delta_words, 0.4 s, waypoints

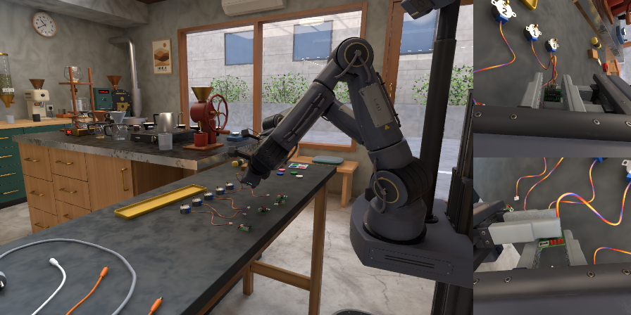R 56 271 931, -36 74 -57, -25 51 82, 31. L 31 261 929, -26 51 82, 37 -74 57, 27. Camera 349, 0 21 98, 100 0 0

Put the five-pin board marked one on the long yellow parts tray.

R right 0 close 10 L left 1 up 8 near 5 tipnear 8 cw 17 tipright 13
